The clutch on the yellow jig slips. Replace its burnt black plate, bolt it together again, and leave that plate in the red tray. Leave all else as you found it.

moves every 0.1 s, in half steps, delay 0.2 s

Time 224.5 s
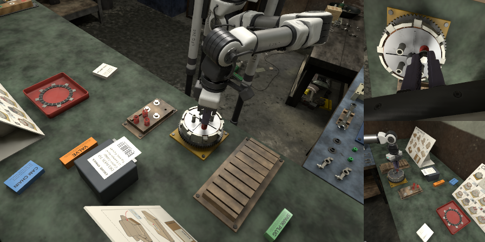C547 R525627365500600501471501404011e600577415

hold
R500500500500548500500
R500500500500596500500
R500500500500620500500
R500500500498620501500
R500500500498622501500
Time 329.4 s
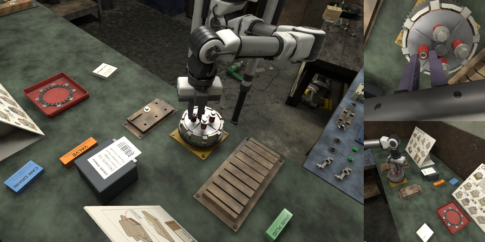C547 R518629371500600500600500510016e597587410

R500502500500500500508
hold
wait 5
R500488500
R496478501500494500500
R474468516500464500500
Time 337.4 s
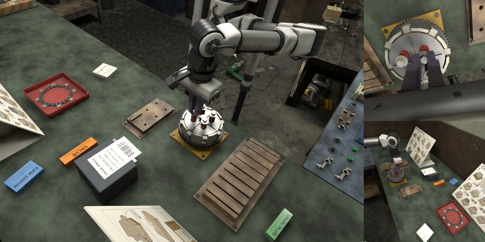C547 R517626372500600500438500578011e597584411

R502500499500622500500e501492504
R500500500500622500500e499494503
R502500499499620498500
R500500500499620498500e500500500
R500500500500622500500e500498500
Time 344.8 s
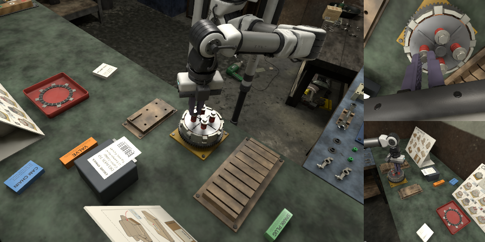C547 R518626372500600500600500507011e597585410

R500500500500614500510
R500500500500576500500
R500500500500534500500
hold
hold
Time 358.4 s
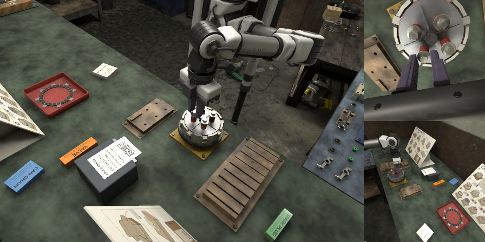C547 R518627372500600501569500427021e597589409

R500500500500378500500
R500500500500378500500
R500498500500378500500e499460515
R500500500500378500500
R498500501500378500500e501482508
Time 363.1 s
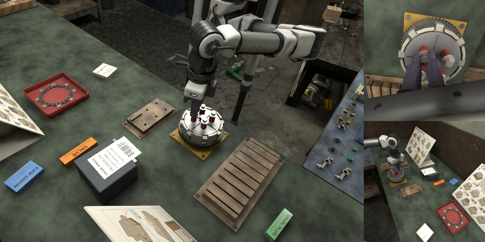C547 R518627372500600500543500590011e597585410

R500500500500606500500e501496502
R500500500500582500500e500486504
R500500500500556500500
R500500500500538500500
R500500500500530500500
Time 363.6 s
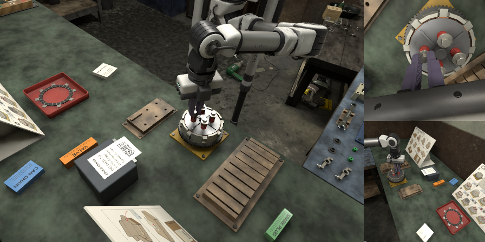C547 R518627372500600500597500526011e597584411

R500500500500522500500
R500500500500512500500
R500500500500506500500
R500500500500506500500
R500500500500506500500
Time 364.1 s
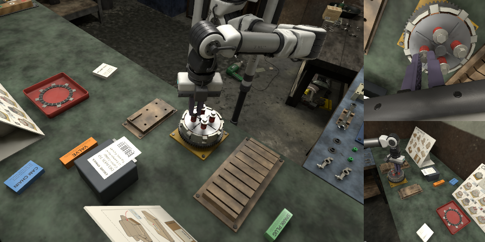C547 R518627372500600500600500506011e597585410

R500500500500500500500
hold
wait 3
R500500500500502500500
R500500500500504500500
R502500499500504500500
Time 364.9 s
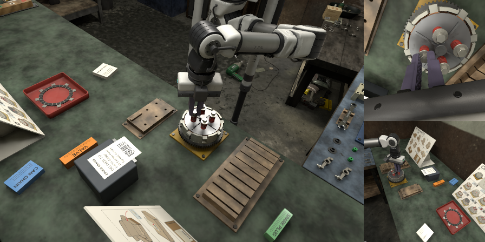C547 R518627372500600500600500505011e597586410

R502500499500504500500
hold
hold
R500500500500502500511
hold
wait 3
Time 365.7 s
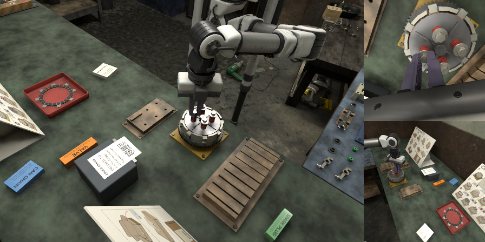C547 R518627372500600500600500503011e597586410

hold
R500492500
R500478500
R503450501
R508418503
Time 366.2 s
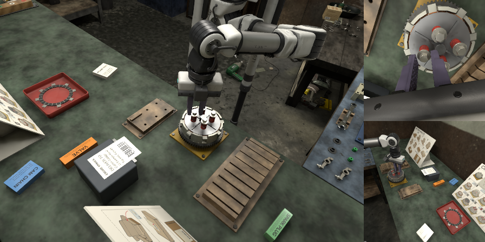C547 R518626372500600500600500503022e597586410

R518392508500500500518
R530378512
R539390513
R539414511
R527446509
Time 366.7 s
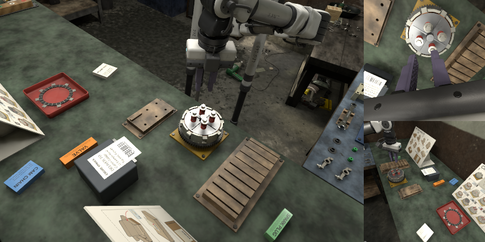C547 R522601374500600500600500503026e596576413

R512476504
hold
R500502500
hold
hold
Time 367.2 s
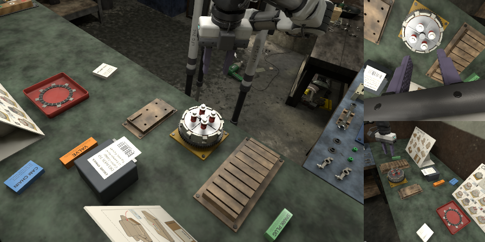C547 R527592375500600500600500503040e597570417

hold
hold
hold
hold
hold
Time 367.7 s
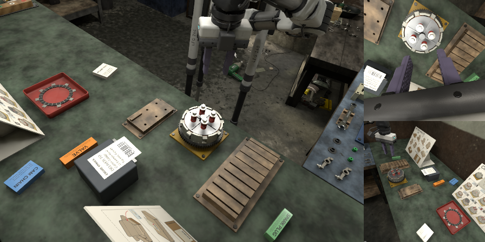C547 R527592375500600500600500503040e597570417

hold
hold
hold
hold
hold
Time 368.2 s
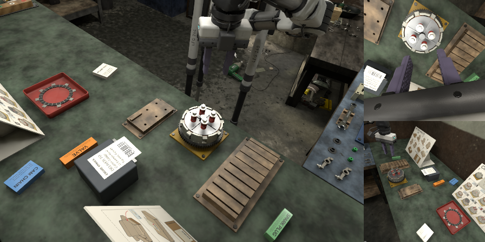C547 R527592375500600500600500503040e597570417

done
